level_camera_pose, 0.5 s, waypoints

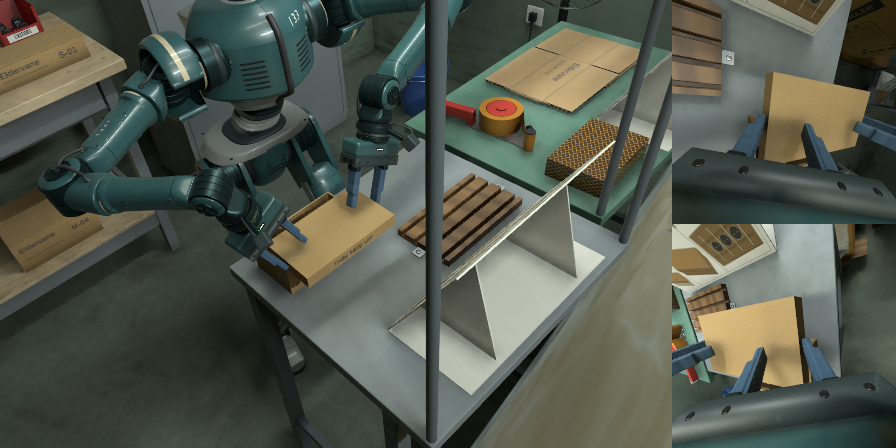R -166 754 736, 45 88 17, -61 45 -65, 50. L -27 752 859, -22 88 -41, -73 -43 -53, 51. Base. Camera 890, -7 69 72, 99 11 0
R459688434545588517439545435050 L493688465478588459427457447051 B500500500

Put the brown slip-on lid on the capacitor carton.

R446691448545587521440547435049 L480690479477589461428457445050
